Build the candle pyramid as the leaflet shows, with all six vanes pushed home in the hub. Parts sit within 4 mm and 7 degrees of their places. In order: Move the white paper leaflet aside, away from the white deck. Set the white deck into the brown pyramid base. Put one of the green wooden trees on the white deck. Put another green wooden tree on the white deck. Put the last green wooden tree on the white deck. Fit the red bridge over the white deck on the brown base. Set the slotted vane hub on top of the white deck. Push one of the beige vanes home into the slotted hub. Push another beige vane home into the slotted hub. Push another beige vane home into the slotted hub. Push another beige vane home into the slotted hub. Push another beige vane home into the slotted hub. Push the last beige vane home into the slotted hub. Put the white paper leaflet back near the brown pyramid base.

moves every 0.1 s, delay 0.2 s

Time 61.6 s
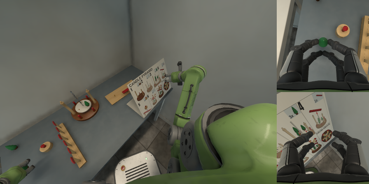C551 R558612377490571570599500514051t518466647i518534647m482534647r482466647e548618277 L359641247455585528556503583021t519519646i518482646m482493644r482506644e453630226

L489473552501505508500e477497508
L494476554501506507500e479497512
L503479555501507505500e482496514
L511483555500508503500e485496515
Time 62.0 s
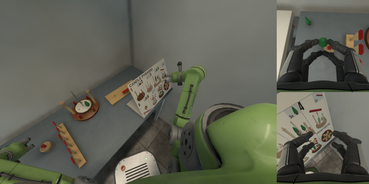C551 R559612377490571570599500514051t518466647i518534647m482534647r482466647e548618277 L353629269448579532561508578021t519519646i518482646m482493644r482506644e443629228

L522490552499508501500e493496514
L532495548499509499500e498497512
L542502541499509496500
L548508535498509494500
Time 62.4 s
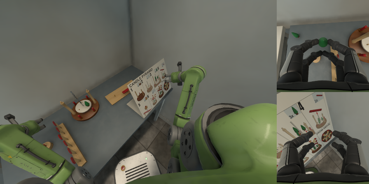C551 R559612377490571570599500514051t518466647i518534647m482534647r482466647e548618277 L361624294450578537570511570021t519519646i518482646m482493644r482506644e437627235

L550513529498508493500
L550516526498508492500
L545521529498508491500
L537524534498507492500
